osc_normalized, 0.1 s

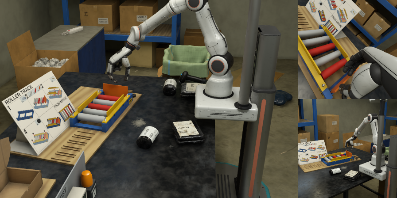R 638 -101 166, -9 2 -100, 96 26 -8, 38, tips 21 37 177, 33 96 178, 9 96 178, -14 57 94, -31 56 84. Base. Camera 206 1901 977, 12 -90 -42, -99 -13 0

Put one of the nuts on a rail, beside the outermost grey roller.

[0.003, -0.119, -0.058, 0.000, -0.038, 0.078, 0.45, 0.000, 0.000, 0.000, 0.000, 0.000, 0.000, 0.000, 0.000, 0.000, 0.000, 0.000, 0.000, 0.000, 0.000, 0.000, 0.000, 0.000, 0.000]
